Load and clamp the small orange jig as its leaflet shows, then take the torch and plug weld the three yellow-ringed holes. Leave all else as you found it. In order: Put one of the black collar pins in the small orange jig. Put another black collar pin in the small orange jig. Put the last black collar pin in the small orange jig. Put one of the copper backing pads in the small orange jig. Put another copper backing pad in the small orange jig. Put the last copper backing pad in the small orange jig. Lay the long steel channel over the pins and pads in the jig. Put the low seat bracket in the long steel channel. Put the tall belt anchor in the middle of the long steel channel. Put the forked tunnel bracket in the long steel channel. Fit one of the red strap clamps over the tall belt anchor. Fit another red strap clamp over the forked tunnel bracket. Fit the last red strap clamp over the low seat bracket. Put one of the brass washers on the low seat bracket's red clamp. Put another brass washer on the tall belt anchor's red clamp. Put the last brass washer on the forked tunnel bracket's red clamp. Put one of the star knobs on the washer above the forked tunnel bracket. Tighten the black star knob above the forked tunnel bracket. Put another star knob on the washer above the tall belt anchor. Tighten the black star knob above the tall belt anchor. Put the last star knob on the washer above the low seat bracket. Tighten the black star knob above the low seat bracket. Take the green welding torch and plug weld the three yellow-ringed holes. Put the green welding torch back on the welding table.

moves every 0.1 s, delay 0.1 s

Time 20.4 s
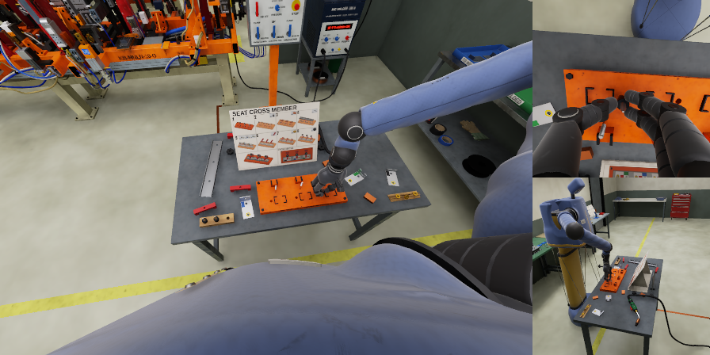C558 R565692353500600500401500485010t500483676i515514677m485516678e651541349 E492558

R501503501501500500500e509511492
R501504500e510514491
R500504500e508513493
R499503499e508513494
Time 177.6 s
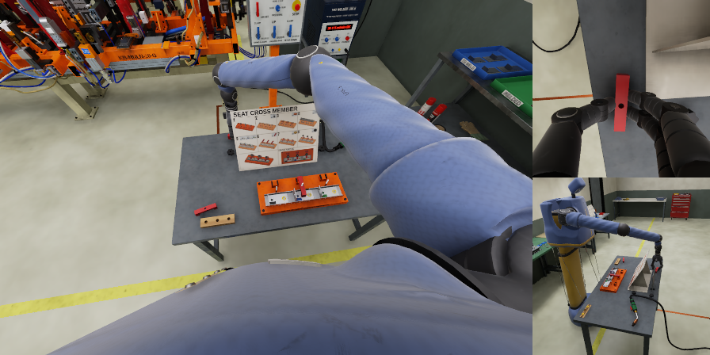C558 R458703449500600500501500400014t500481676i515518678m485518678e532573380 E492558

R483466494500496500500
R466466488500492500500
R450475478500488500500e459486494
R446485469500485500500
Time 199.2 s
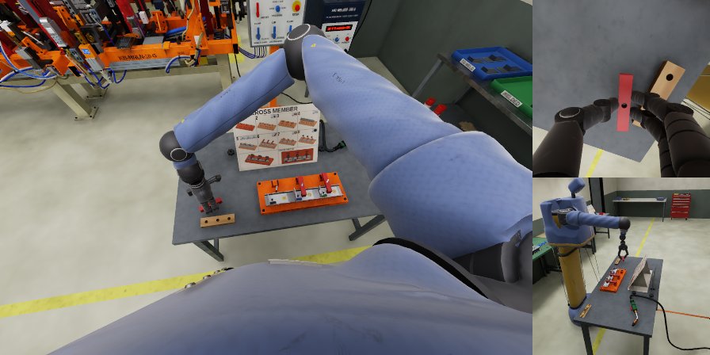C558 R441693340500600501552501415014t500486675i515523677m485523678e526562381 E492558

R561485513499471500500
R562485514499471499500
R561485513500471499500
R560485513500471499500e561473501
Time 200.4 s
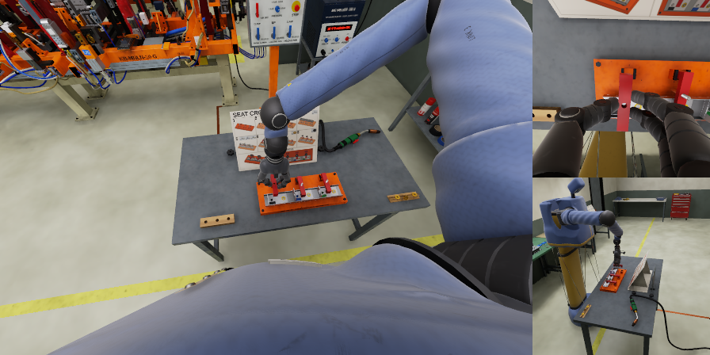C558 R509679355499600500599501513014t500486675i515523677m485523678e594533380 E492558

R500507500e504511500
Re502505500
hold
hold
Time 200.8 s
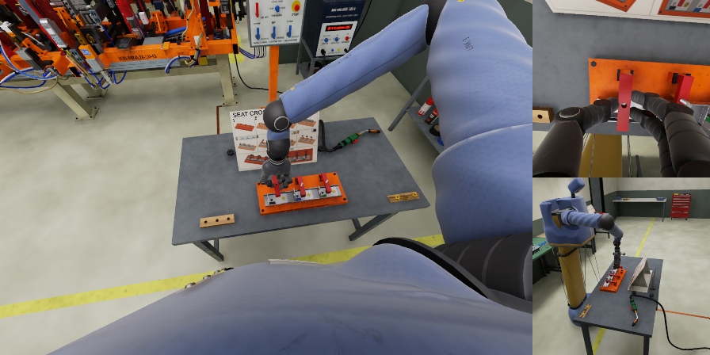C558 R510683355500600500599500515014t500486675i515523677m485523678e598540379 E492558

Rt500515493i500486495m500486495
hold
hold
hold
hold
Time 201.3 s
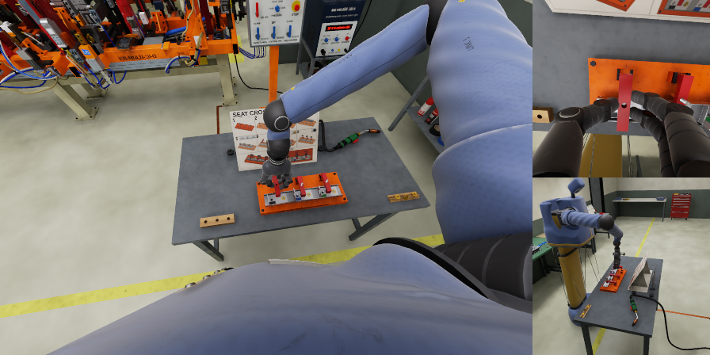C558 R510683355500600500599500515014t500486675i515523677m485523678e598540379 E492558

R499500500499500499500
R499503501
R499504500
R499504499
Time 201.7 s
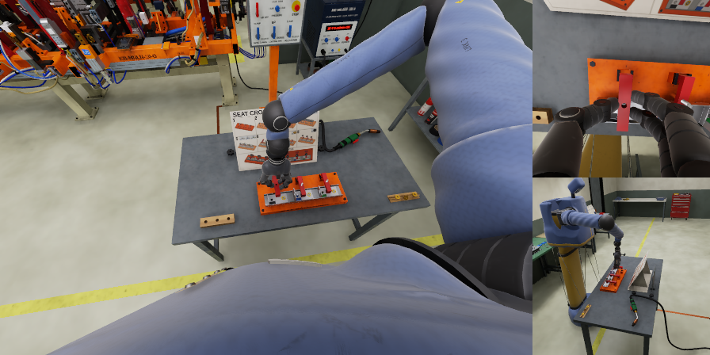C558 R510684356501600499599500515014t500486675i515523677m485523678e598540380 E492558

R499503499
R500502499
R499502499
hold
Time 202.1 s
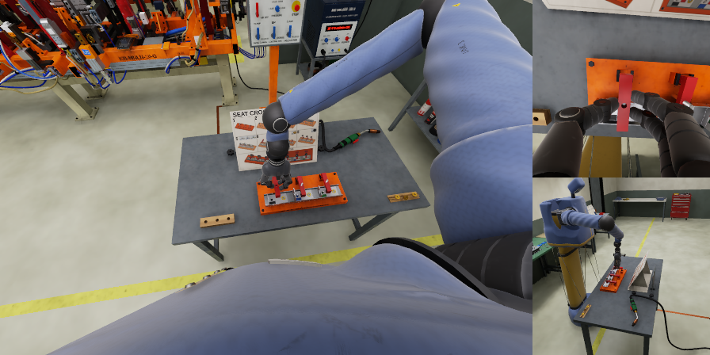C558 R511686356501600499599500515014t500486675i515523677m485523677e598542380 E492558

hold
hold
R499503499
R499509499
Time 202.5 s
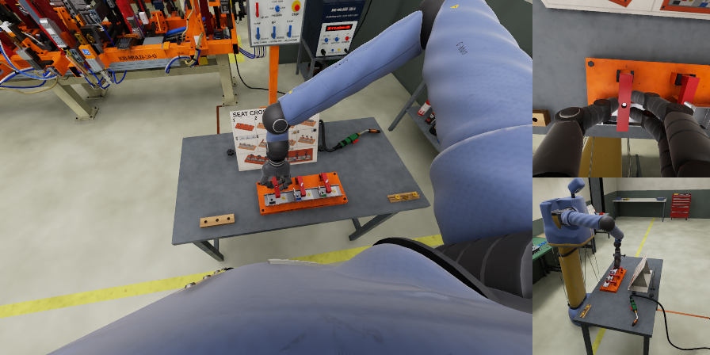C558 R510686356501600499599500515014t500486675i515523677m485523677e597542380 E492558

R499511499
R499509500
R499507499
R499505499
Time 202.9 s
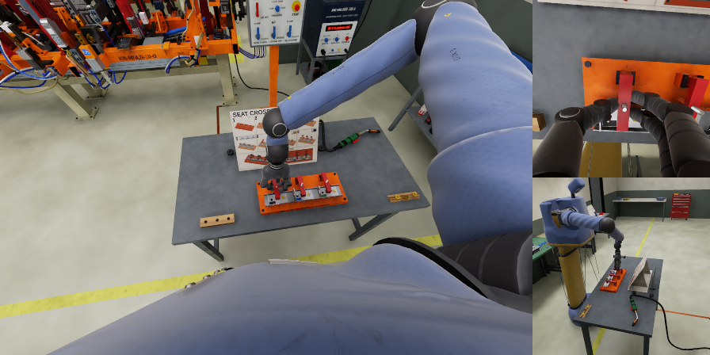C558 R510691356501600499599499515014t500486675i515523677m485523677e597546380 E492558

R499502500
hold
hold
R499502499t500508497i500493498m500493498
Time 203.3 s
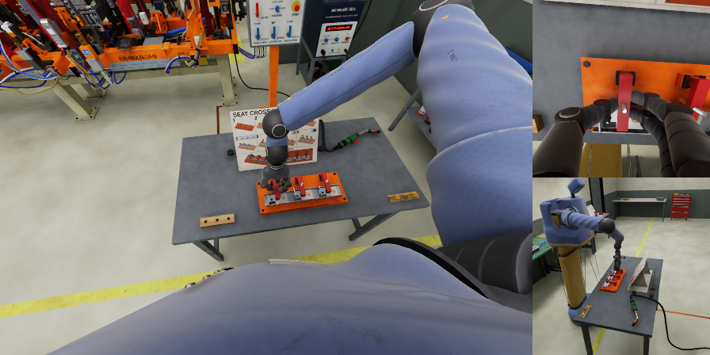C558 R511692356501600499599499515014t500486675i515522677m485523677e597547380 E492558

Rt500501500i500500501m500499500
Rt500499500i500502500m500501500
Rt500498500i500503500m500503501
Rt500497499i500503499m500504500
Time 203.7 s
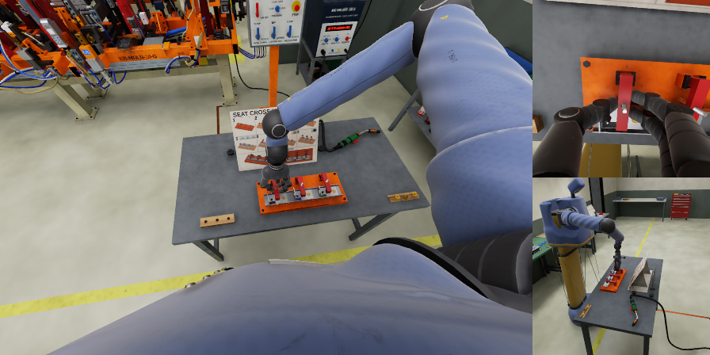C558 R510692356501600499599499515017t500484676i515524678m485523676e596547380 E492558

Rm500504501
Ri500501500m500504501
Ri500497500m500505502
hold
Rm500506502
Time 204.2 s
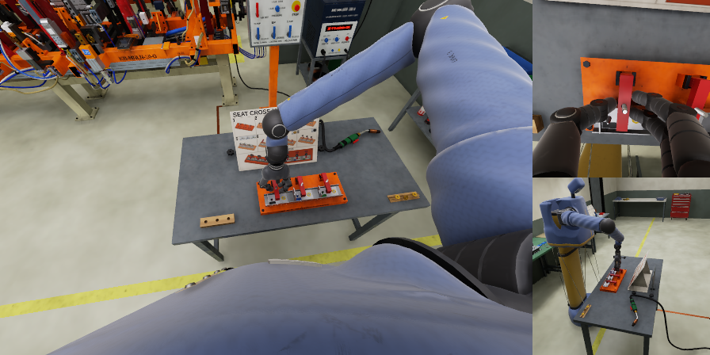C558 R510692356501600499599499514021t500481675i515526677m485524676e597547380 E492558

Ri500498500m500506503
R499500499500500500500i500498500m500507503
Ri500497500
R499501499m500507503
R500496499m500508503
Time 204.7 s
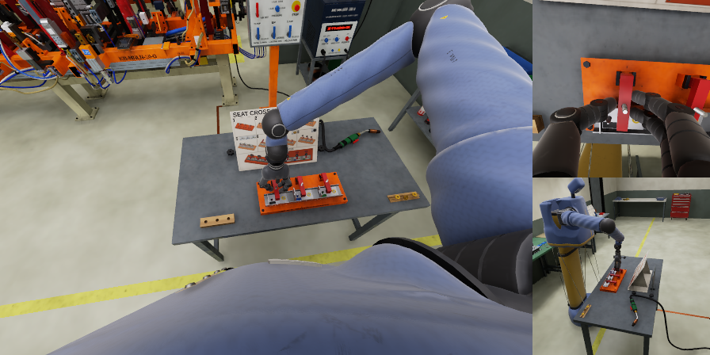C558 R510692356501600499599499514021t500481675i515524678m485525676e596547380 E492558

R500487499i500496499e504490500
R499477498m500505502e504483498
R498469498m500495499e506477497
R499469499t500495501i500501500m500492498
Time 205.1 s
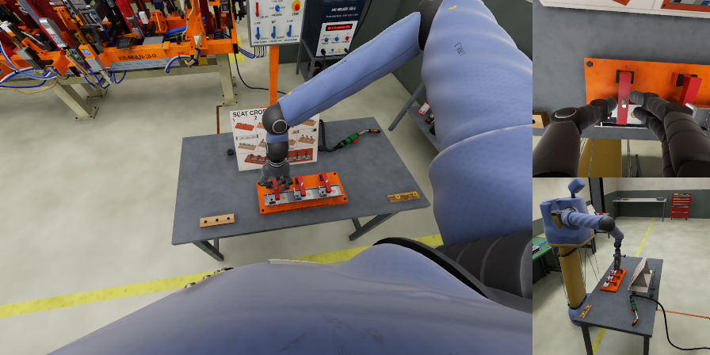C558 R510686356501600499599499514023t500481675i515521677m485532679e597543380 E492558

R500478499t500494501i500503500
R499487499i500503501m500496500
Rt500496501
R499498499
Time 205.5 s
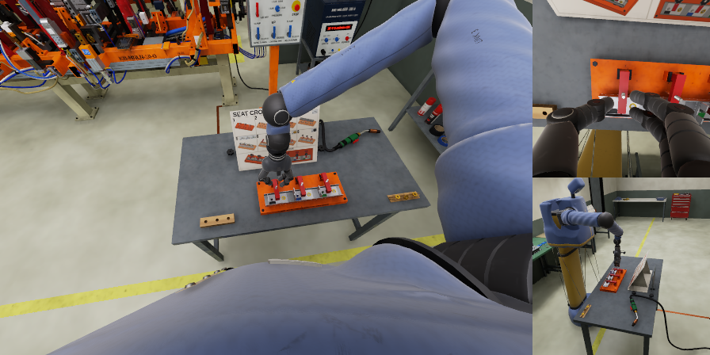C558 R510678356501600499599500514025t500476676i515523678m485525678e599536379 E492558

Ri500501500
hold
Rt500496501i500504501m500504501
Rt500481506i500519505m500519505
Rt500461506i500536505m500537505
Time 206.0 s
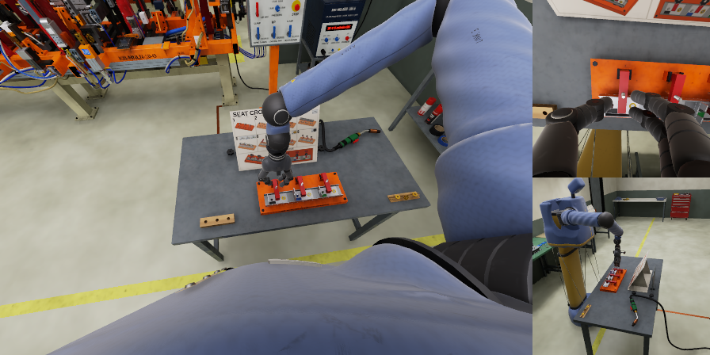C558 R510678356501600499599499514028t500474677i515525678m485525678e599535379 E492558

Rt500444500i500553501m500553501
Rt500453495i500550495m500550495
Rt500472494i500533494m500533494
Rt500487497
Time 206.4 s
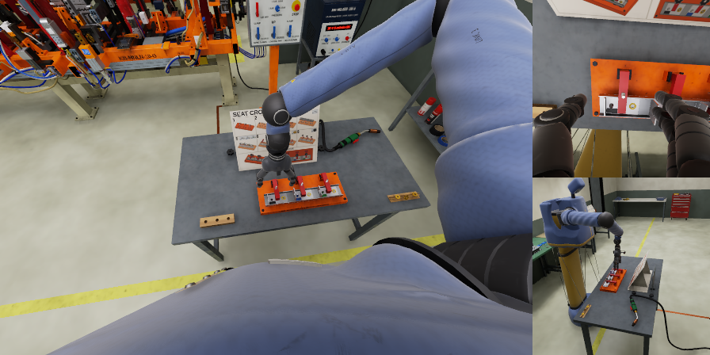C558 R510678356501600499599499514132t500421681i515575682m485575683e599535379 E492558

Rt500494498
Rt500496499
R499492499t500508499i500492500m500492500
R499480499t500512500i500488500m500488500
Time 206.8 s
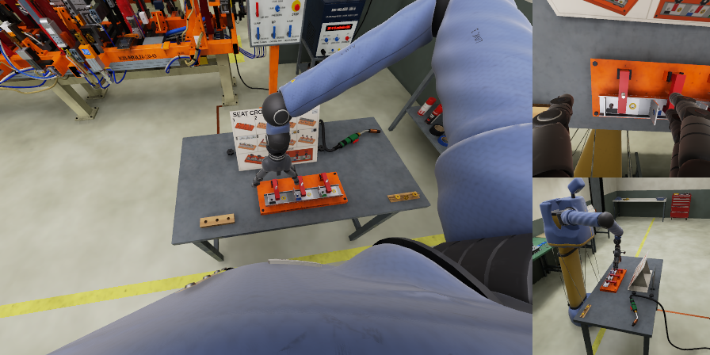C558 R510678356501600499599499514152t500408677i515590678m485590678e599535379 E492558

R509473499501503500500i500488500
R526475498500509499500t500509499i500489499m500490499
R545485497500514500500t500507499i500489499m500490499e554489477
R558499497500518500500t500507500i500489500m500489500e565500471
